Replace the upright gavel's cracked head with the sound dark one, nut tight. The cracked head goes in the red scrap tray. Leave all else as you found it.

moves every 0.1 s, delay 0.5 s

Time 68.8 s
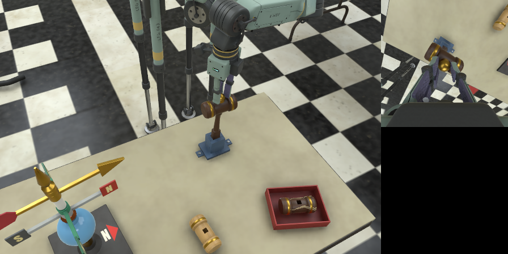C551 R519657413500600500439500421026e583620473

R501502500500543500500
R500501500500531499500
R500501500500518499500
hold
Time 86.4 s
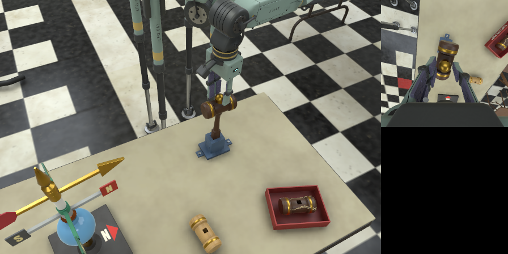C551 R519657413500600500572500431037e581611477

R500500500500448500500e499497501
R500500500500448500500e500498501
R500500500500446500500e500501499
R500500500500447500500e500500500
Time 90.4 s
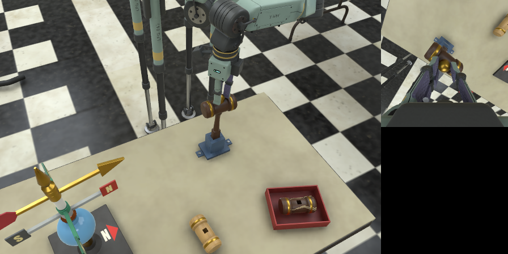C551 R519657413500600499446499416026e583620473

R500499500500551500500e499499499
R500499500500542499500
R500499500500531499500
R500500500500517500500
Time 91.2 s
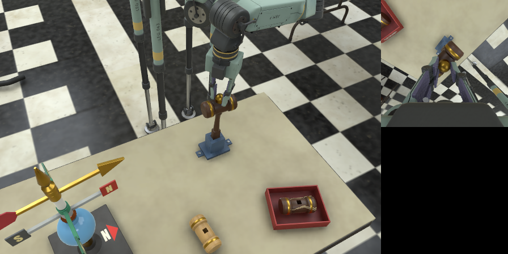C551 R519657413500600500411500546026e583621472

R500497500500467500500
R500499500500454500500e497478511
R500500500500449500500
R500500501500448500500
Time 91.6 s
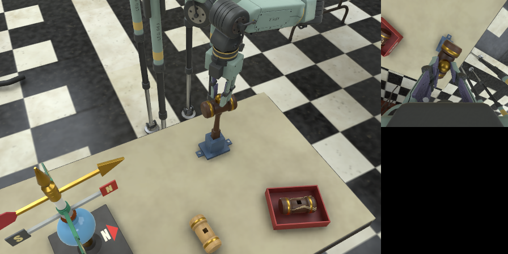C551 R519658413500600500419500558026e583623471

R501500500500448500500e498489507
R500500500500448500500e499496502
R500500500500448500500e500501500
R500500500500447500500e501503499
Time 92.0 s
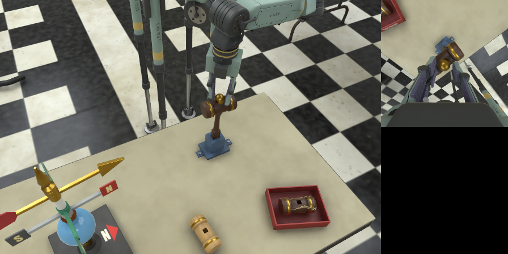C551 R519657413500600500401500516037e582617474

R500500500500447500500e500500500
R500500500500448500500e500498501
R500500500500448500500e499496502
R500500500500447500500e501501500
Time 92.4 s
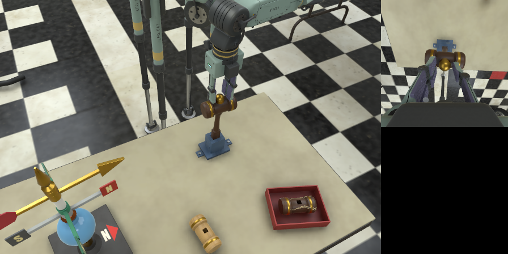C551 R519657413500600500418500443037e581611477

R500500500500447500500e501501500
R500500500500448500500e501502500
R500500500500446500500e501502500
R500500500500446500500e500500501
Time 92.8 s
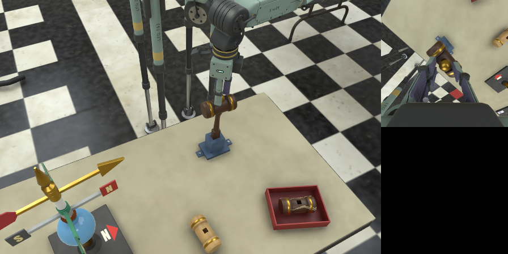C551 R519657413500600500482500402037e581611477

R500500500500448500500e501502499
R500500500500447500500e499497502
R500500500500447500500e500499501
R500500500500446500500e500498502
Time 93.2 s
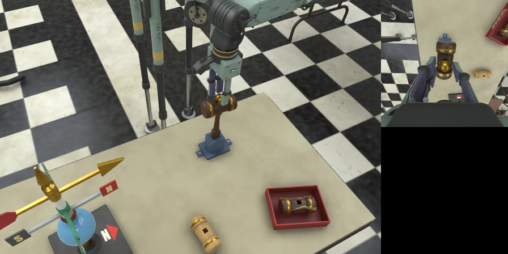C551 R519657413500600500556500417037e581611477

R500500500500447500500e500500499
R500500500500447500500e500502498
R500500500500447500500e500500500
R500500500500447500500e500502499
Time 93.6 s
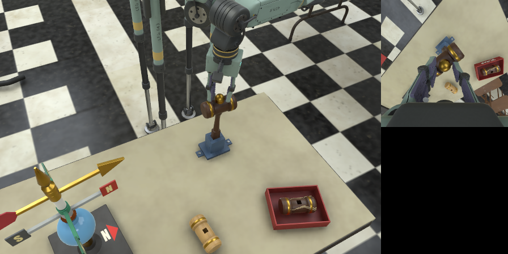C551 R519657413500600500598500481037e581611477

R500500500500447500500e500501499
R500500500500449500463e500502498
R500500500500459500500
R500500500500470500500
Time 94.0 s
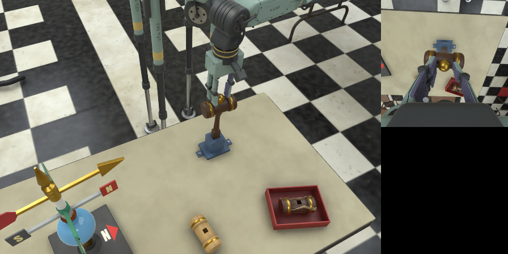C551 R519657413500600500582500557037e581611477

R500500500500483500500e498494503
hold
hold
R500500500500500500500
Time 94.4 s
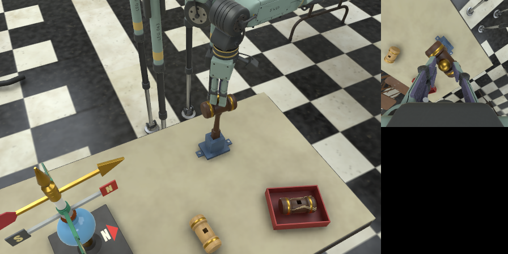C551 R519657413500600500519500598036e581612477

hold
hold
R500502500500508500500
R500504500500518500500
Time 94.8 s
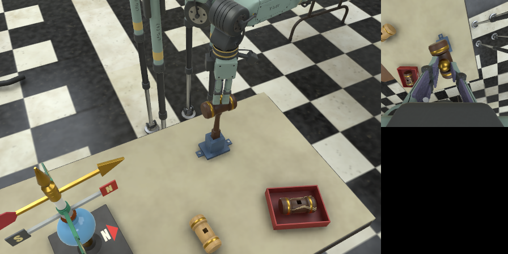C551 R519657413500600500490500600026e580609478

R500504500500533500500
R500504500500545500500
R500504500500552500500e505527487
R500504500500554500500e504525488
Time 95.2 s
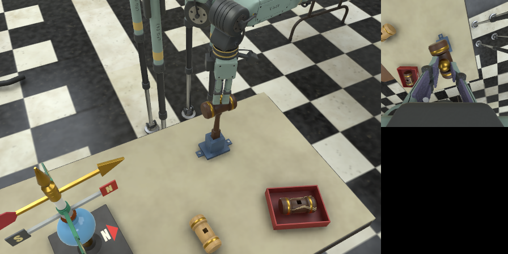C551 R519657413500600500490500600026e580609478

R500504499500553500500e502510496
R500504499500554500500e501505498
R500504500500554500500e501501501
R500504500500555500500e500498502
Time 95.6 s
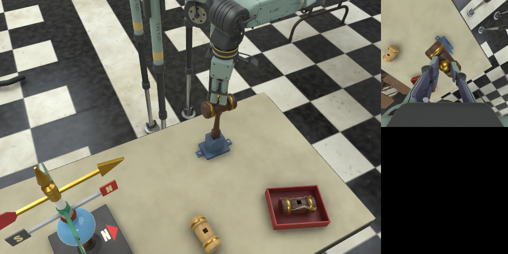C551 R519657413500600500534500594026e582615475

R500504500500554500500e501501501
R500504500500553500500e501502500
R500504499501553500500e501503499
R500504500501553500500e500502499
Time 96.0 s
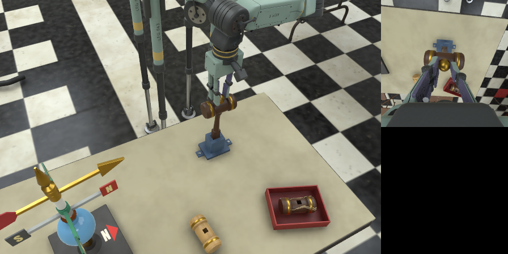C551 R519657413500600500590500543026e582620472

R500504500500553500500e501504499
R500504500500553500500e501502500
R500504500501554500500e500502499
R500504500501554500500e500498502
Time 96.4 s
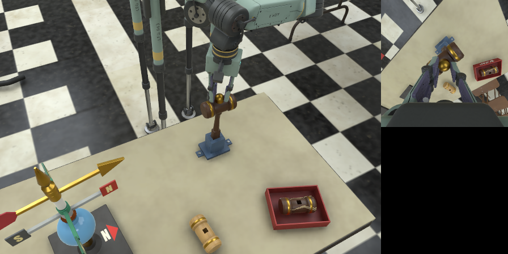C551 R519657413500600499594500466026e582619473

R500504500501553500500e500502499
R500504500501554500500e500500500
R500504500501553500500e501505498
R500504500501554500500e500500500
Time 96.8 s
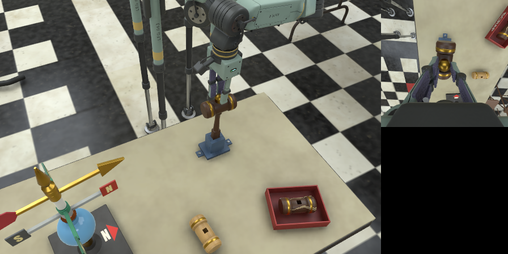C551 R519657413500600499543499410026e583620472

R500504500501554500500e500503498
R501504500500555500500e500501500
R501503500500556500500e500502499
R500503500500555499500e500498501
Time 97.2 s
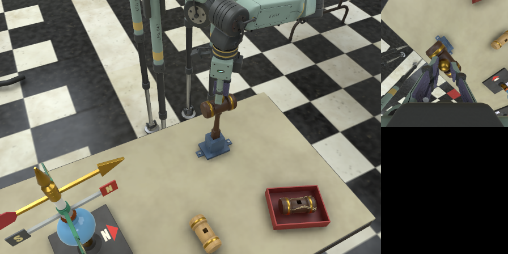C551 R519657413500600499467499405026e582620473

R500502500500555499500
R500502500500555500500e501514493
R500502500500544500500e501503499
R500502500500533499500e500496502
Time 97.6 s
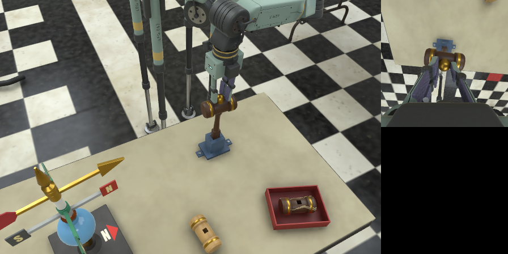C551 R519657413499600500411499455026e583620473

R500501500500519499500
hold
R500501500
hold
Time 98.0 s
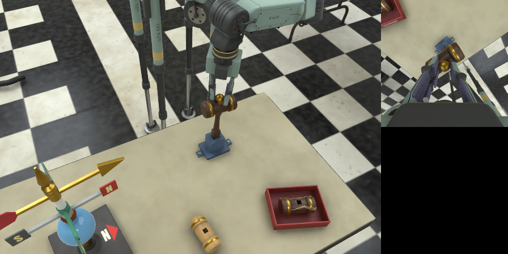C551 R519657413499600500405499530027e583623471

R500501500500501500516
hold
hold
hold
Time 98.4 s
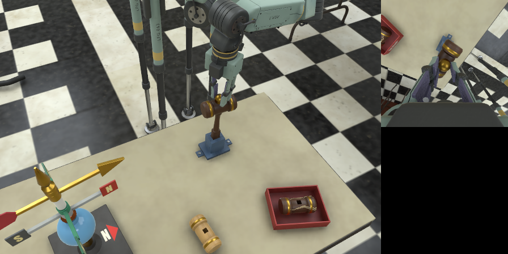C551 R519657413500600500418500557025e583621472

hold
hold
hold
hold
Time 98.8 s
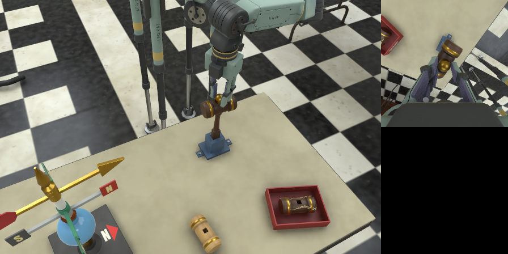C551 R519658413500600500418500558033e583622472

R500492500500500500508
R500483500500500500521
R499475500
R500471500500500500523
R500473500
R500481500
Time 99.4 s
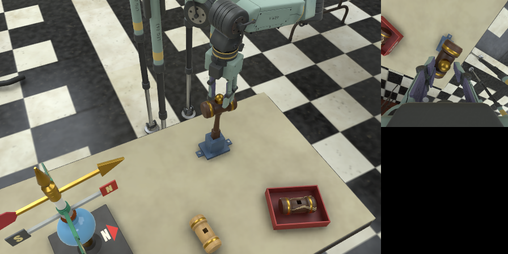C551 R519658413500600500418500558042e583622472

R499489500
R500496500
R500499500
hold
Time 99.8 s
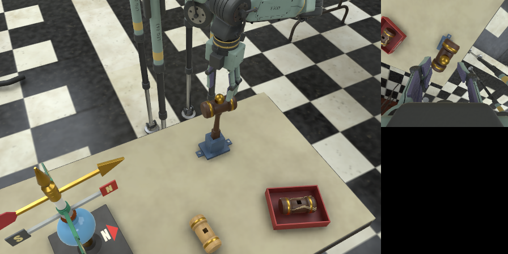C551 R519648413500600500418500558063e581617471

hold
hold
hold
hold
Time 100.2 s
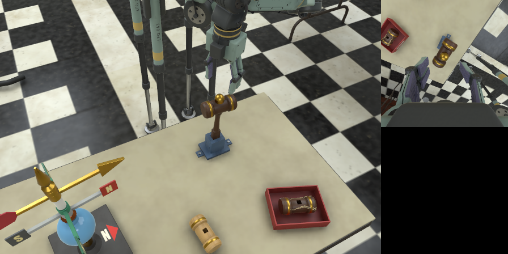C551 R519642413500600500418500558070e579615471

hold
hold
hold
hold
